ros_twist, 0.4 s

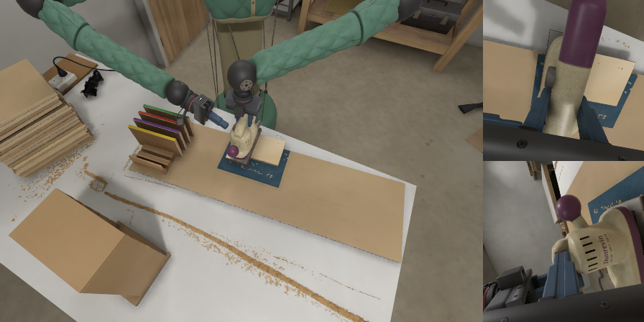R 759 -114 973, 60 77 -23, -14 -18 -97, 0. L 740 -42 960, 1 1 -100, 43 90 1, 34. Base. Camera 1306 -76 1669, -49 1 -87, 8 100 -3

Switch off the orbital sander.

right_twist: {linear: {x: 0.000, y: 0.001, z: 0.001}, angular: {x: 0.00, y: 0.00, z: 0.00}}
right_gripper: {position: 0.000}
left_twist: {linear: {x: 0.000, y: 0.000, z: 0.000}, angular: {x: 0.00, y: 0.00, z: 0.00}}
left_gripper: {position: 0.024}
cmd_vel: {linear: {x: 0.000, y: 0.000}, angular: {z: 0.000}}
